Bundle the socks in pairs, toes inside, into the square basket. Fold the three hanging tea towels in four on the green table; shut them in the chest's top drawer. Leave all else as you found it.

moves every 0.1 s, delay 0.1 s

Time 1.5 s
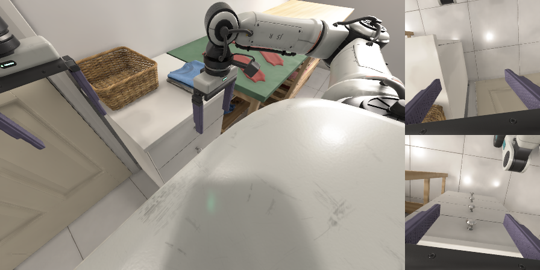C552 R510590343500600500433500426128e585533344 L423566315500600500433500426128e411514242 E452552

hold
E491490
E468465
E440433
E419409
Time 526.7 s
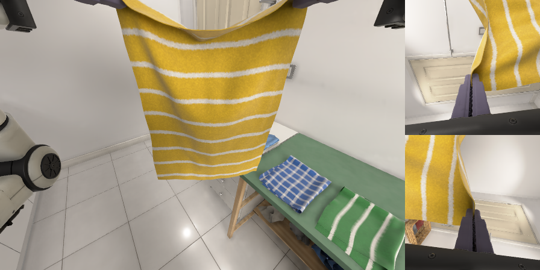C535 R542485340467516593500401517002e599539294 L466485340558514580500598482002e417549301 E500535

R502500499 B500500513
L502499501 B500500505
B494500501
L501500500 B484500500
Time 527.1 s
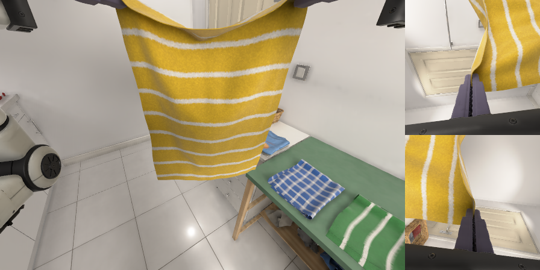C535 R543485339467516593500401517002e600539293 L467485341558514580500598482002e418549301 E500535

B472500500
B462500500
B453500500
B446500500
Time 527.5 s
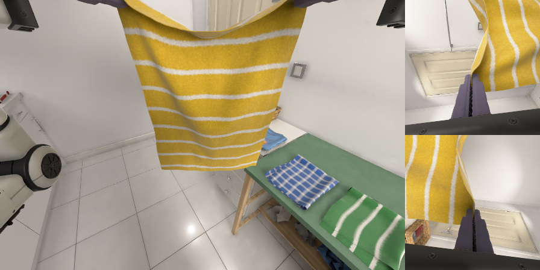C535 R543485339466516593500401517002e600539290 L467485341558514580500598482002e418549298 E500535

B441500500
B437500500
B436500501
B437499501
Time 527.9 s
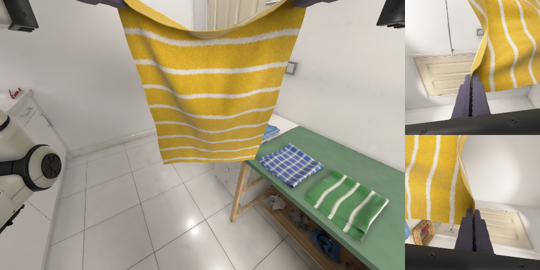C535 R543485339466516593500401517002e600539290 L467485341558514580500598482002e418549298 E500535

B439500500
B444500500
B451500500
B459500500
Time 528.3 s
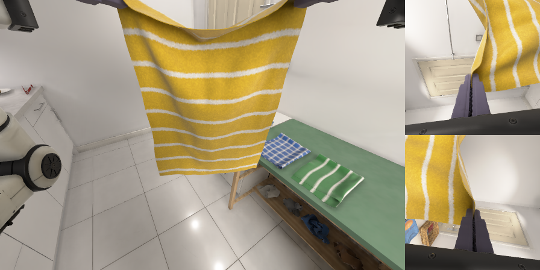C535 R543485339466516593500401517002e600539291 L467485341558514580500598483002e418549300 E500535

L500501502 B468500500
B479500500
B490500500
B498500497
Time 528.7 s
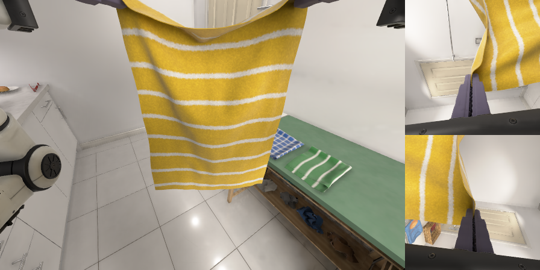C535 R543485339467516593500401517002e600539294 L467485340558514580500598483002e418549302 E500535

B501500490
B501500480
B500500471
R502500499 B499500462
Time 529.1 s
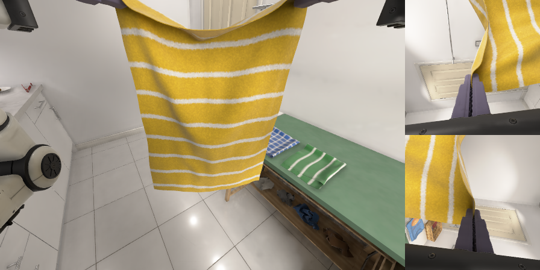C535 R543485339467516593500401517002e601539292 L467485341558514580500598482002e419549303 E500535

L501500500 B499500454
B500500446
B500500440
L501500501 B500500434
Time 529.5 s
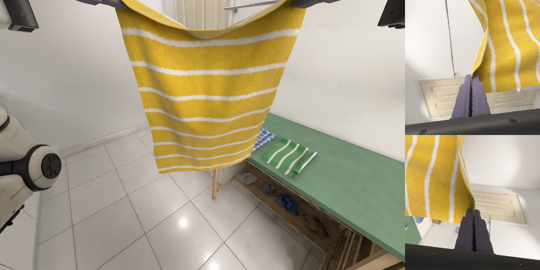C535 R543485339466516593500401517002e602539291 L467485341558514580500598482002e421549304 E500535

B500500430
B500500426
R501500500 B500500423
B500500421
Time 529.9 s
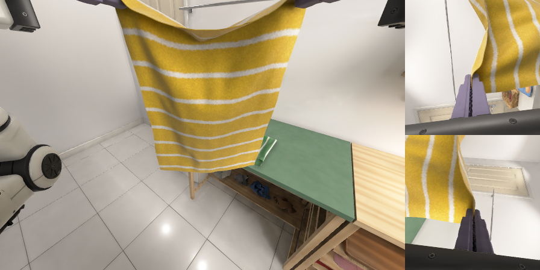C535 R543485339466516593500401517002e603539290 L467485341558514580500598482002e421549304 E500535

B500500421
B500500422
B500500424
B500500427
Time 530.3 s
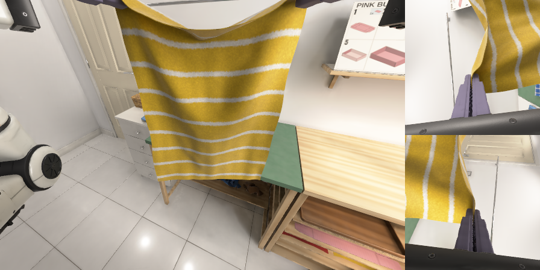C535 R543485339466516593500401517002e603539290 L467485341558514580500598482002e421549304 E500535

B500500431
B500500436
B500500441
B500500448
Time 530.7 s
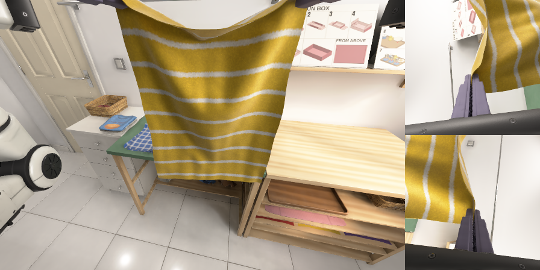C535 R543485339466516593500401517002e602539291 L467485341558514580500598482002e420549303 E500535

R499500500 B500500456
B500500465
L499500499 B500500474
R499499500 B500500482
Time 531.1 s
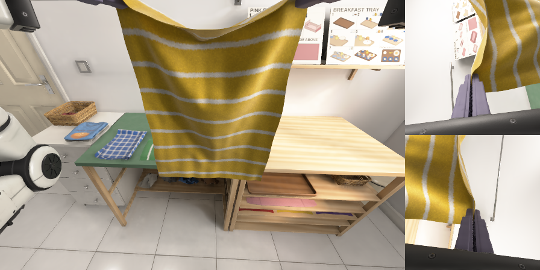C535 R543485339466516593500401517002e601539292 L467485341558514580500598482002e419549302 E500535

R498499500 L498500499 B500500491
hold
L499500500
hold
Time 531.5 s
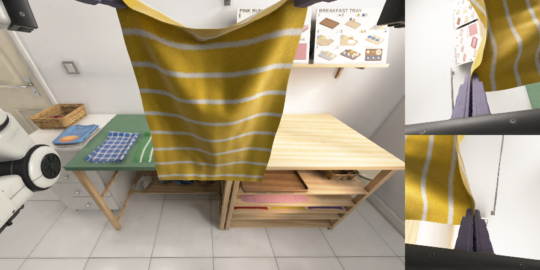C535 R543485339466516593500401517002e600539293 L467485340558514580500598482002e418549302 E500535

hold
R500511499498500500500e508503495 L499511499498500500500e491507496
R499522499496500500500e517506489 L497522498496500500500e480515491
R499528498495500500500e522507485 L496528498495500500500e475516487
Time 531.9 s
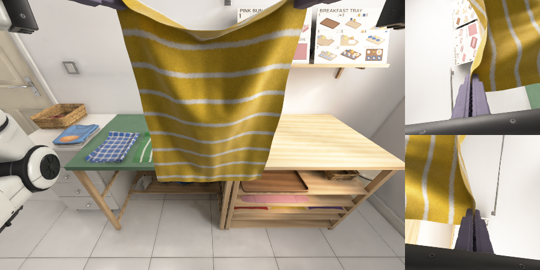C535 R543488339467518593500402519002e604540291 L466489340558516580500598480002e414552300 E500535

R500531498494500500500e519509486 L496530498494500500500e469516483
R500534498493500500500 L496533497494500500500e469516480
R499534498493499500500 L495535497493500500500e470517478
R499535498493499500500 L495535497493501500500e480518481
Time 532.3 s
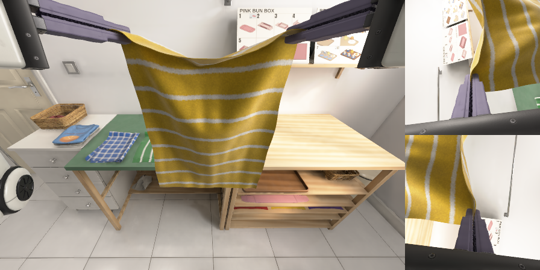C535 R542503338467526591500404528002e610546286 L465503339558523579500596472002e400559291 E500535

R500536498493500500500 L496535497493501500500
R500536498493500500500 L496535498493500500500
R499534497493500500500 L496535498494500501500
R499533497494500500500 L496533498494500501500
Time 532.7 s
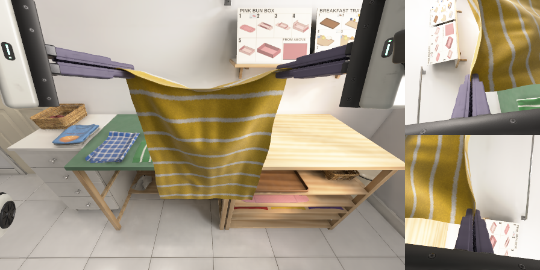C535 R542518337466535587500407538002e612554282 L463518338558530576500593462002e397569284 E500535

R499531498494500499500 L496531497494500500500e499519487
R500529499494500500500 L496528497494500500500e500518488
R500525499495500500500 L497525498495500500500
R500514499497500500500 L498515499
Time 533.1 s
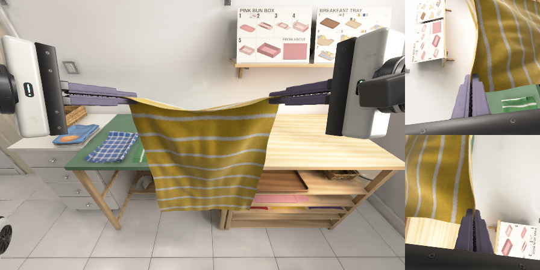C535 R542532337466543584501411545002e614560278 L461532337558537573500589455002e396578278 E500535

L500504500499500501500
L500500500
R500500500
E500501
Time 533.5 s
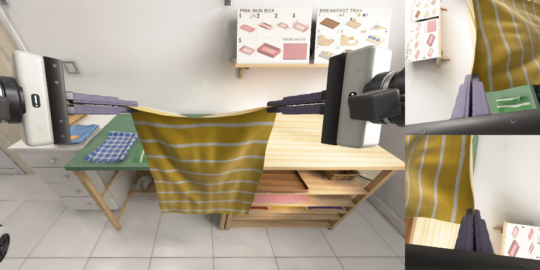C535 R542534336466544583500412547002e614561277 L461534337558538572499588453002e396578277 E500535

E500511
E500529
E500542
E500538
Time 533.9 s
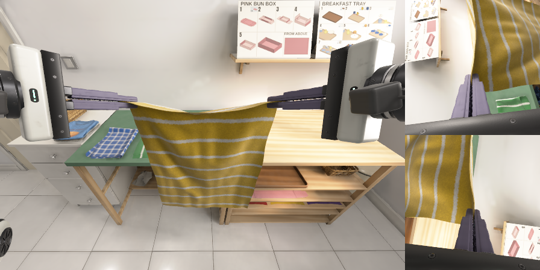C539 R542533337466544583500412547002e614560278 L461533337558539572499588453002e396577278 E500539

hold
hold
hold
hold
